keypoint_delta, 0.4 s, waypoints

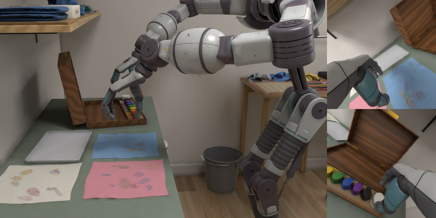R -202 452 1898, 1 100 0, -97 1 -23, 58, tips 21 19 153, 30 97 154, 6 97 155. L -140 397 1260, 0 100 0, 100 0 -1, 66, tips 21 -15 153, 30 -101 154, 5 -101 154. Base. Camera 553, 0 29 96, 100 0 0

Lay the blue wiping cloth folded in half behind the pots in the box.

R510493398499500500499500502t500499500i500500500m500500500 L501516498495500501504500501t500497500i500502500m501501500 B500500500
